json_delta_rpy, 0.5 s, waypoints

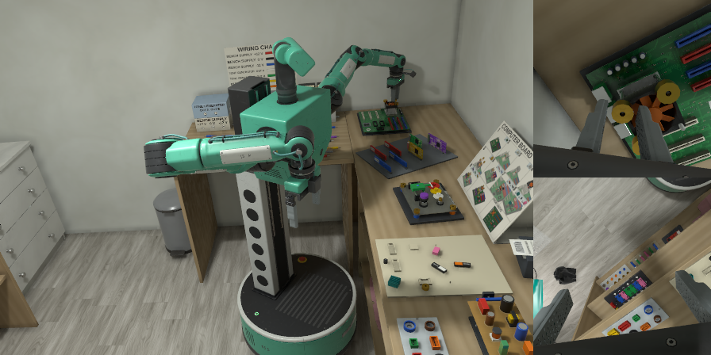R 383 -452 359, 0 0 -100, 0 100 0, 110. L 97 984 101, -1 -1 -100, -11 -99 1, 31. Base. Camera 935 -1310 1085, -53 68 -51, 82 56 -11

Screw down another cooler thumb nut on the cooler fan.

{"right": {"position": {"x": -0.2, "y": -0.3, "z": 0.0}, "rotation": {"roll": 0.1, "pitch": 0.0, "yaw": 0.0}}, "left": {"position": {"x": -0.2, "y": -1.1, "z": 0.1}, "rotation": {"roll": 0.1, "pitch": 0.0, "yaw": 65.5}}, "base": {"forward": 0.1, "left": 0.0, "turn_left": 0.0}}
